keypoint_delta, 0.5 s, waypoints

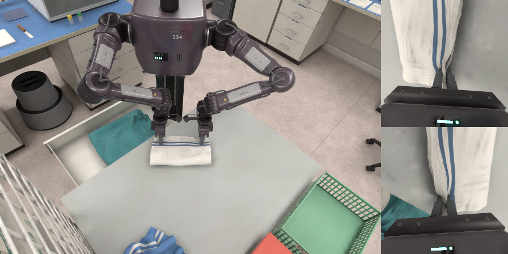R -78 1017 689, 1 97 -25, 2 -25 -97, 10. L 127 1018 697, 0 97 -25, -1 25 97, 9. Base. Camera 1816, 5 79 61, 100 -7 0

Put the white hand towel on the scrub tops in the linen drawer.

R500504494501498493501500503 L500503494502498495502500503 B500500500
